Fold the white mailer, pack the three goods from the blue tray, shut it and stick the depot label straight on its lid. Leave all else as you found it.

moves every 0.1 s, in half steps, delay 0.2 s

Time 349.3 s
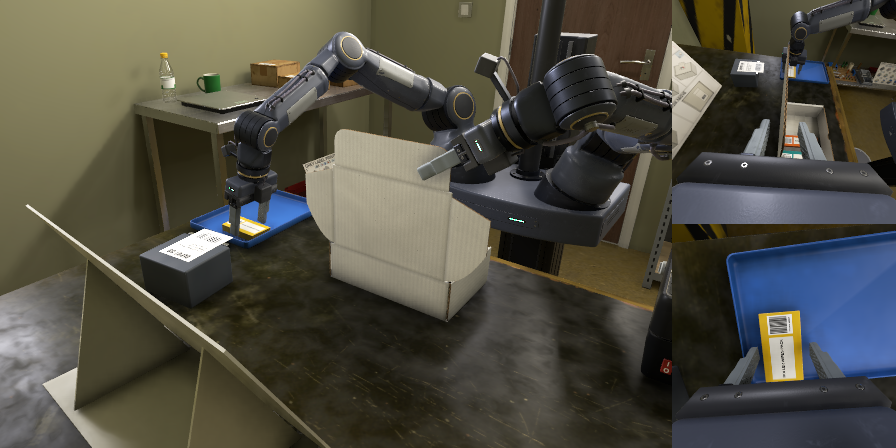C525 R449623515484598513562500578072e502537567 L534562437436558551561498579040e633549453

L504498502
hold
hold
hold
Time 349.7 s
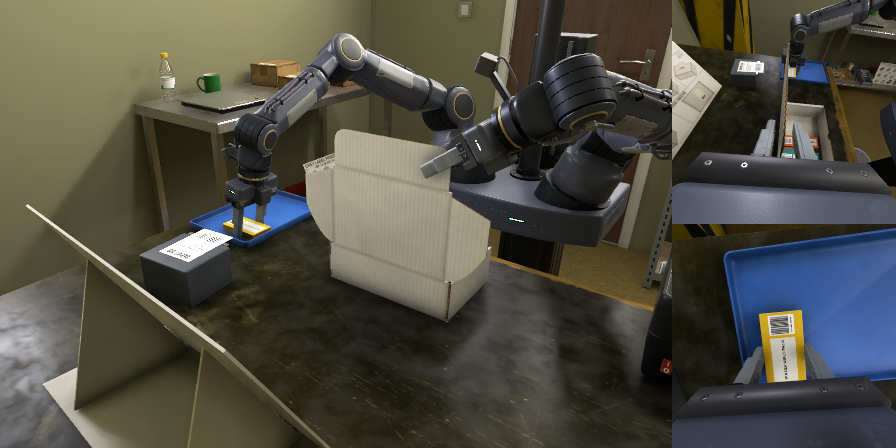C525 R449624516484598513562500578055e502538567 L534562437436558551561498579025e633548453

R504498502500500500493
R504496502500500500504 L504500505498500504500
R502486501 L512500516486500513500e547506489
R502470501 L522502530472500521500e589504487
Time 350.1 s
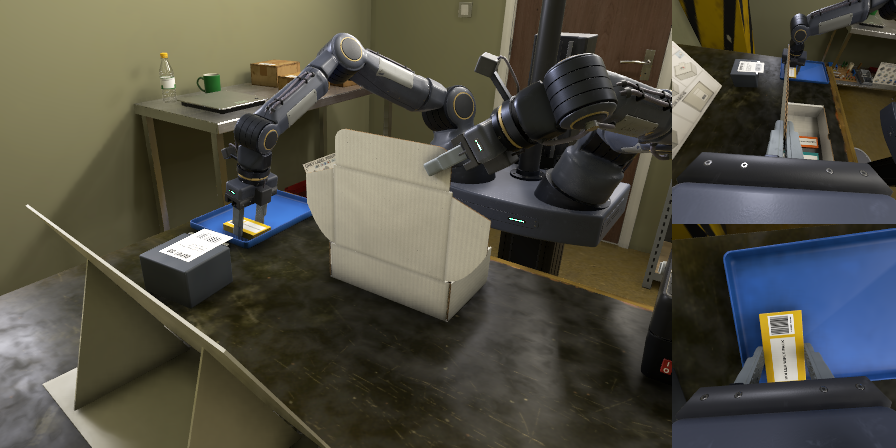C525 R449624516484598513562500578054e502538567 L534562437436558551561498579002e633548453

R502448501 L533506541460500531500e614500491
R502428501 L537508545453500536500e625506500
R507416499500496500500 L533514543443500542500
R516408495499488502500 L528518536432502550500
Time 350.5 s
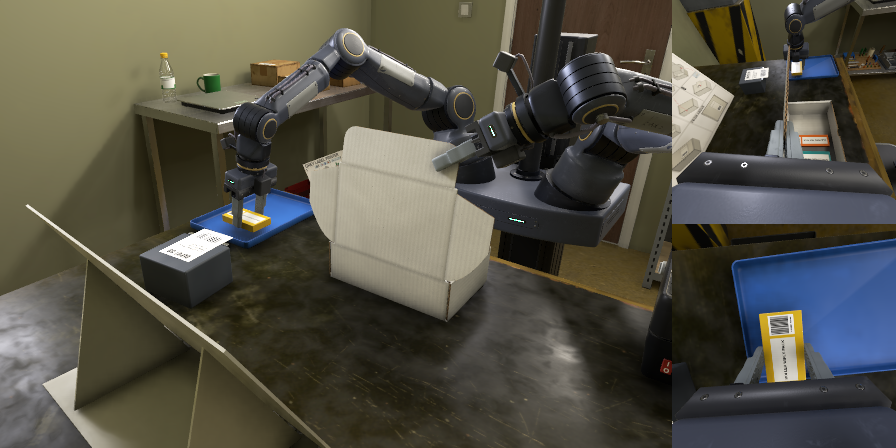C525 R449617516484598513562500578054e503535568 L539562443426555538559525577002e650548451

R542418486500468500500 L525520530426502556500
R572438476500442500500 L518522521426502556500
R592464468502424501500e525454534 L511522513427502554500
R601484466500416500500 L509522509428502552500
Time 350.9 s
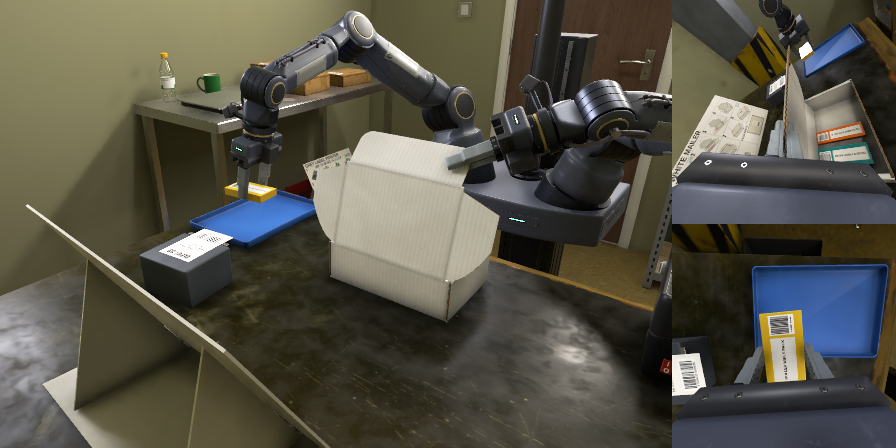C525 R455600513482598510549500587054e508527571 L544566451409538516540575552002e673552452

R601496466501418498500 L503520506435500549500
R597498468501420498500 L502518505438500546500
R600500468500420500500 L498508499461500529510
R601500464500422500500 L491492488506500497500
